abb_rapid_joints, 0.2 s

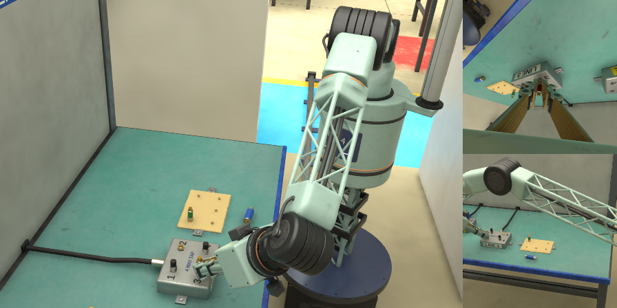R joints -17 69 55 -39 84 -46, 973 71 957, -14 -70 -70, 98 -21 1, 12. Torso joints 197. Base. Camera 1625 582 1771, -69 -49 -53, -60 80 5
MoveAbsJ [-17.2,68.6,55.4,-38.8,83.6,-46.3], vmax, fine, tool0;
g_MoveTo 12.4;
Set_torso [197.1];
Set_base [0.0,0.0,0.0];

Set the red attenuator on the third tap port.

MoveAbsJ [-17.1,68.7,55.1,-38.5,83.8,-46.8], vmax, fine, tool0;
g_MoveTo 22.7;
Set_base [0.1,0.1,0.0];
